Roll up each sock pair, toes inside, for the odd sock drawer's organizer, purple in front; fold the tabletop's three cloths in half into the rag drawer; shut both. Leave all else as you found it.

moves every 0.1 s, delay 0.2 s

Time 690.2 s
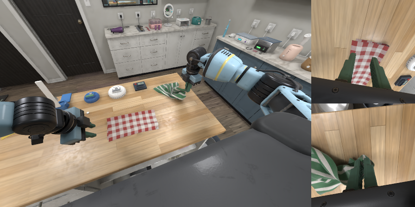C548 R548610378500600500547500412006e597560319 L436605304511595531467474591030e375522242 E480548

R490462494500491500500
R489462494499491500500
R489463494499490500500
R489463493499490500500
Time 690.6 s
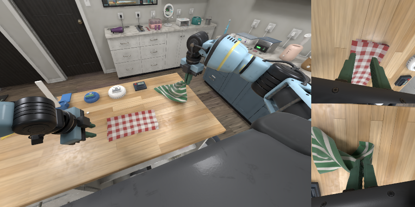C548 R544592375500600500561500420005e596551320 L436605304511595531467474591030e375522242 E480548

R488464491500490500500e495478503
R487464489500490500500e497472501
R486466486500489500500e497471500
R485469483500488500500e498471499
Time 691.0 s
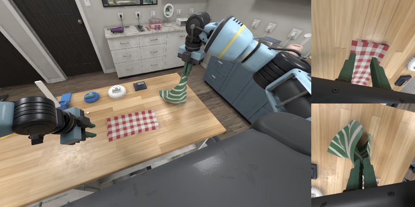C548 R539576371500600500572500431005e593542322 L436605304511595531467474591030e375522242 E480548

R484469482500488500500e497471498
R484469481499488501500e496470497
R483468480500488501500e495469496
R484471480500488500500e494473496
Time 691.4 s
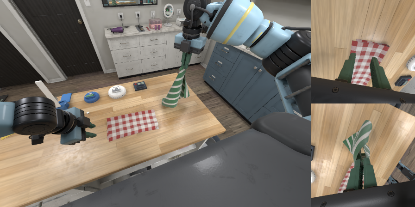C548 R532562363500600500584500445003e592529321 L436606304511595531467474591030e375522242 E480548

R483471480500488500500e491476497
R481472480499488500500e490473495
R479477480499488500500e488476496
R475481479500488500500e485478497
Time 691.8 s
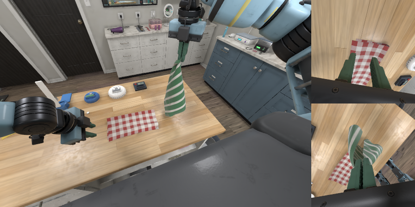C548 R524550355500600500592500461003e588518319 L436606304511595531467474591030e375522243 E480548

R472486479500488500500e483484499
R469489479500487501500e480489500
R467495479499487500500e478493502
R468495479500488500500
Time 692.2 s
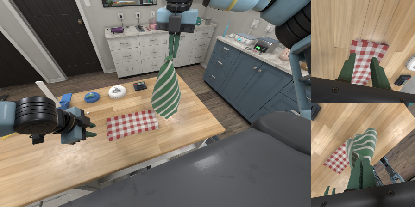C548 R512544346500600500598500479003e581511319 L435606305511595531467474591030e375522243 E480548

R471492480500489501500
R476495483499490501500
R482497488500493500500
R489498493500496500500
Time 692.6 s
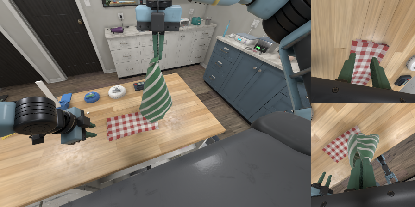C548 R500542337500600500600500496003e572508319 L435606305511595531467474591030e375522243 E480548

R495499497500498500500
hold
hold
R500500500
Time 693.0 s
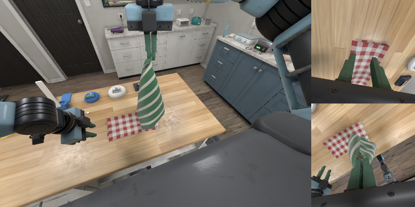C548 R497541335500600500600500500003e569507319 L436606305511595531467474591030e375522243 E480548

hold
E506496
E521487
E538477
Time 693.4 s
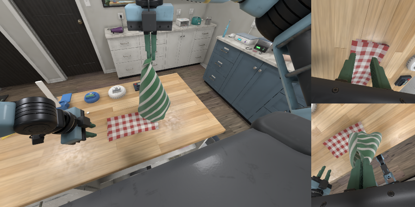C548 R498541335500600500600500499003e569507319 L436606305511595531468474591030e375522243 E480548

E542475
hold
hold
hold
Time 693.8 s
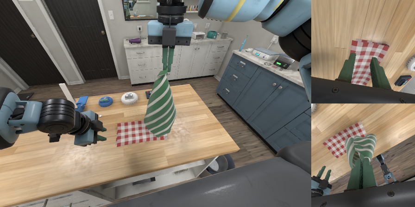C543 R514543333500600500599500484003e582509306 L448608313515595529482474595030e378524261 E489543

hold
hold
hold
hold
